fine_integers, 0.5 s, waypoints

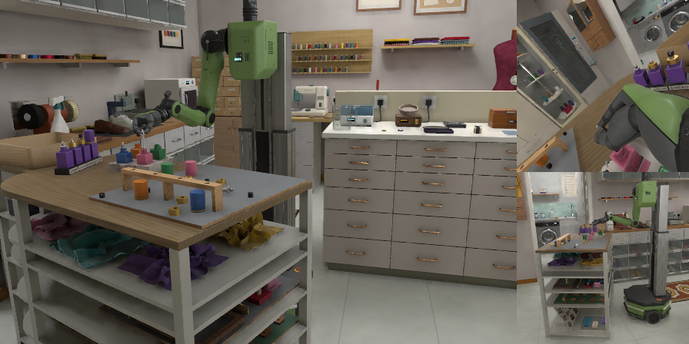R 578 -195 1032, 74 54 -41, 58 -82 -4, 0, tips 15 35 124, 16 57 125, 7 44 66, -10 38 62. Base. Camera 1855 872 1260, -88 -41 -24, -42 91 -2
57757,-19524,103171,-22663,-6905,-14556,10,1488,3536,12398,1635,5709,12541,656,4382,6645,-964,3779,6226,0,0,0

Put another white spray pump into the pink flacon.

57760,-19521,100403,-22588,-7006,-14498,0,1617,4680,12001,1801,4658,12161,650,4377,6627,-969,3859,6155,-1,0,-1
